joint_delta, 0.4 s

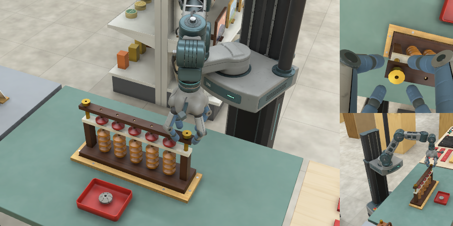R joints 24 -63 26 78 -1 76 143, 547 210 224, 0 0 -100, -22 -98 0, 58, tips 0 -39 158, 38 0 157, 0 38 157, -39 0 157. Torso joints 589. Base. Camera 1262 828 1044, -56 -54 -62, -70 71 1

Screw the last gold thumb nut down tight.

R491510486486499527500502t500499500i502500500m500501500r499500500 B500500500
